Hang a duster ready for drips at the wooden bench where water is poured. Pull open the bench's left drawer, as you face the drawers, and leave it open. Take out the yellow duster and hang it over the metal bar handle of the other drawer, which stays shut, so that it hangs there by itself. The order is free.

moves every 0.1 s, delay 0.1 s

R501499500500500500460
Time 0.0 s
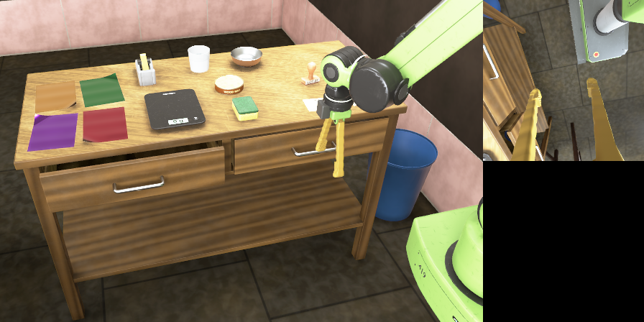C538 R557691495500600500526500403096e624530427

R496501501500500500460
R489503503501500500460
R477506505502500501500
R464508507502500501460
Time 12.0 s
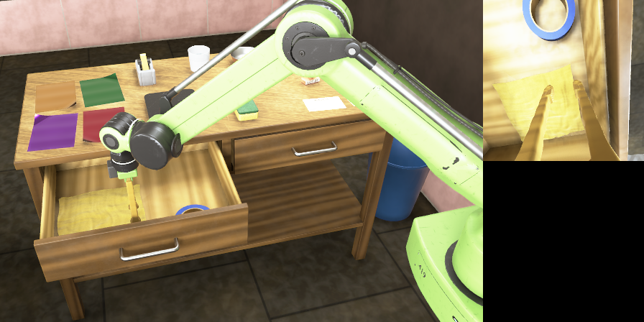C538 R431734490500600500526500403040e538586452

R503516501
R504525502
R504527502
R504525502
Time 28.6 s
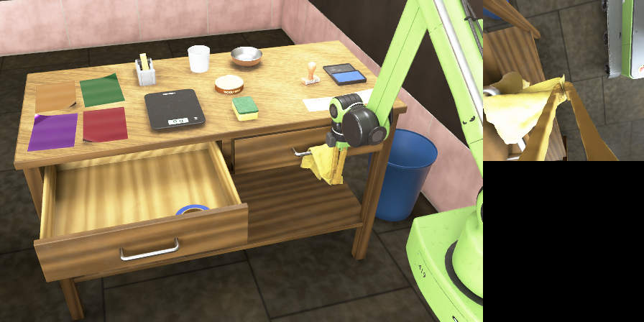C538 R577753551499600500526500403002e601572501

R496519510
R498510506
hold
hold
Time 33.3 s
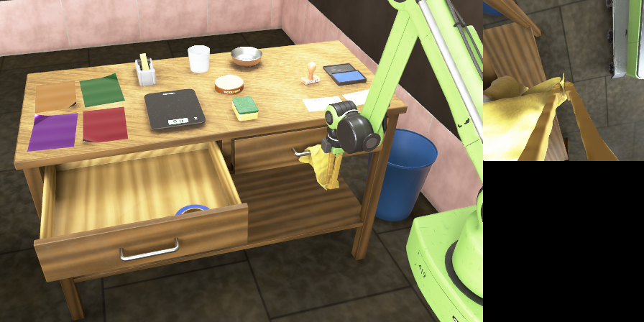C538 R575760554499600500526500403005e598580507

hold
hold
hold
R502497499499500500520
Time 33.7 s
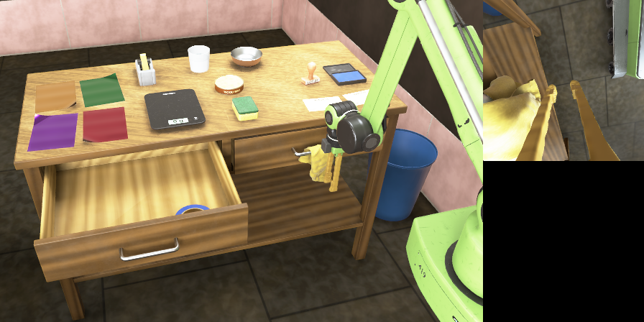C538 R575760554499600500526500403030e598580507

R503492494
R504484488
R505476481
R508469476
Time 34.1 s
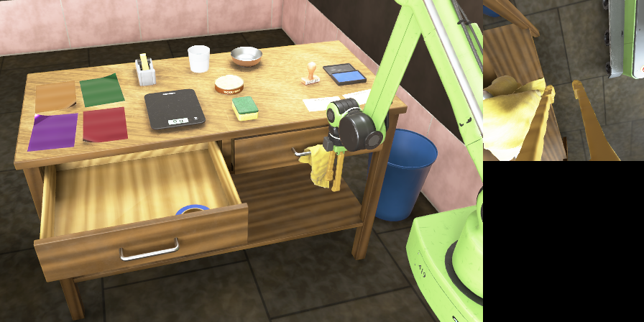C538 R576755550499600499526499403043e599576505

R510465472501500500500
R510464471
R509466472
R508470476
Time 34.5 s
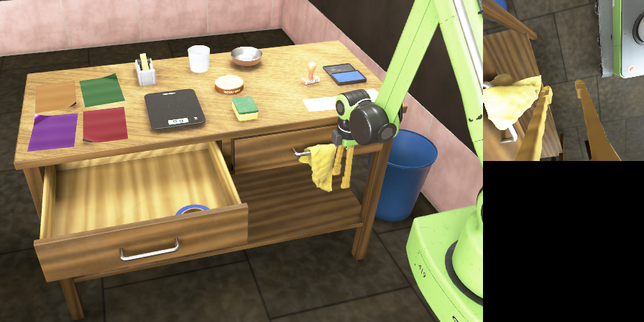C538 R579741539500600500526500403050e603563493

R506477482
R504485488
R502494495
R501498498
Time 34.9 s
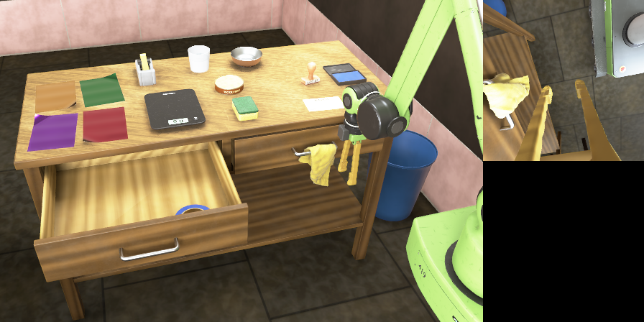C538 R581732532500600500526500403050e607554483

hold
hold
hold
hold
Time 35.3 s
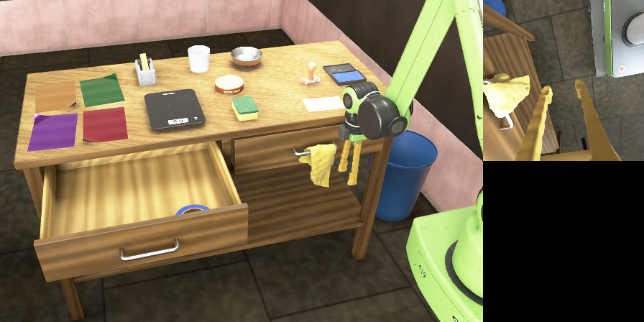C538 R581732532500600500526500403050e607553482

hold
hold
hold
hold
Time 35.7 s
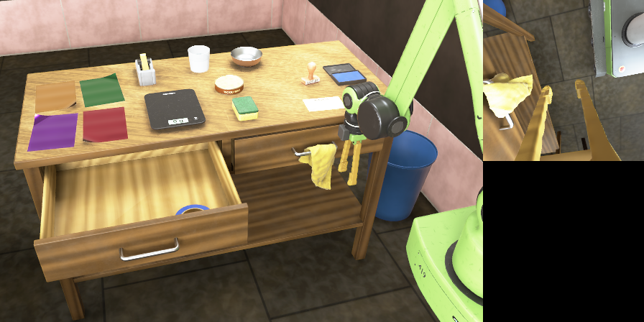C538 R581732532500600500526500403050e607553482

hold
hold
hold
hold
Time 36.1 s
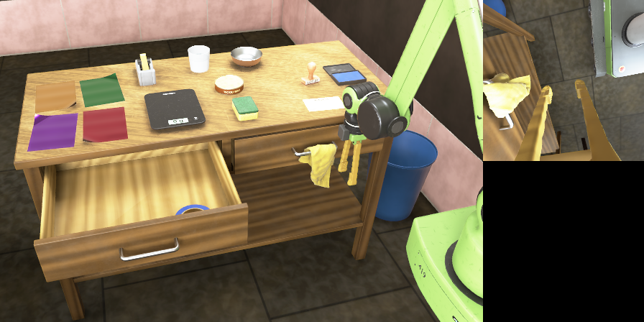C538 R581732532500600500526500403050e607553482

hold
hold
hold
hold
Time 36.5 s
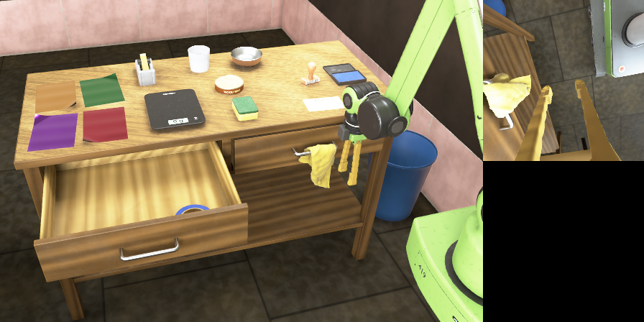C538 R581732532500600500526500403050e607553482

hold
hold
hold
hold
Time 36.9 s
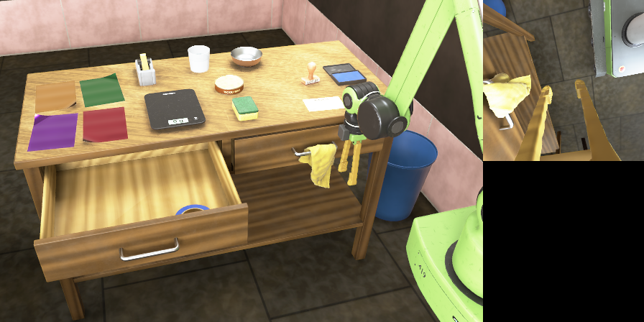C538 R581732532500600500526500403050e607553482

done
